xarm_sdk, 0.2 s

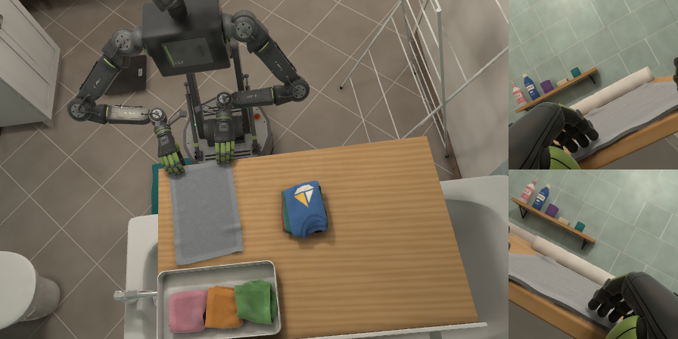R 447 -95 846, 64 29 -71, 72 6 69, 56, tips 15 12 124, 21 82 125, 4 82 125, -13 82 122, -28 85 109. L 428 58 846, 68 -17 -71, -73 -7 -68, 56, tips 15 -11 124, 21 -82 125, 4 -82 125, -13 -83 121, -28 -84 109. Base. Camera 1077 297 2248, -38 -7 -92, 8 99 -11
right.set_servo_cartesian([447.2, -95.2, 845.7, 135.9, -9.6, 104.3])
right.set_gripper_position(493)
right.move_thumb(15.1, 11.5, 124.1)
right.move_index(20.9, 82.4, 125.0)
right.move_middle(4.1, 82.0, 125.1)
right.move_ring(-13.0, 82.4, 121.8)
right.move_little(-27.9, 84.6, 109.4)
left.set_servo_cartesian([428.0, 58.4, 846.4, -136.5, -10.1, -93.6])
left.set_gripper_position(497)
left.move_thumb(14.8, -11.2, 124.1)
left.move_index(21.0, -82.4, 125.3)
left.move_middle(3.8, -82.3, 125.3)
left.move_ring(-12.7, -82.8, 121.2)
left.move_little(-27.7, -84.3, 109.4)
base.move(0.0, 0.0, 0.0)

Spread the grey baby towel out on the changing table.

right.set_servo_cartesian([446.5, -95.0, 841.8, 135.9, -9.6, 104.3])
right.set_gripper_position(495)
right.move_thumb(15.3, 11.3, 124.1)
right.move_index(20.9, 82.6, 125.0)
right.move_middle(4.1, 82.1, 125.1)
right.move_ring(-13.0, 82.6, 121.8)
right.move_little(-27.7, 84.3, 109.3)
left.set_servo_cartesian([427.4, 58.6, 841.5, -136.5, -10.1, -93.6])
left.set_gripper_position(500)
left.move_thumb(14.9, -10.9, 124.1)
left.move_index(20.9, -82.6, 125.3)
left.move_middle(3.9, -82.8, 125.3)
left.move_ring(-12.7, -83.0, 121.2)
left.move_little(-27.7, -84.5, 109.4)
base.move(0.1, 0.1, 0.0)
